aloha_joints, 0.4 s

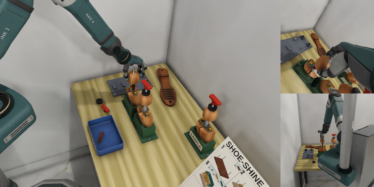R joints 28 35 114 -6 0, 558 -244 988, 0 0 -100, 89 -46 0, 49, tips 15 14 124, 21 78 125, 4 78 125. Torso joints 743. Base. Camera -188 -633 1687, 65 31 -69, 46 -89 4
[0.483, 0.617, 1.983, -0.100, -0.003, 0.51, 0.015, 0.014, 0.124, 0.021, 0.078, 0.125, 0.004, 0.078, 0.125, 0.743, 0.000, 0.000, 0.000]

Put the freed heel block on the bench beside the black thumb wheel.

[0.483, 0.440, 1.974, 0.087, -0.004, 0.35, 0.016, 0.027, 0.122, 0.020, 0.067, 0.124, 0.004, 0.072, 0.124, 0.743, 0.000, 0.000, 0.000]
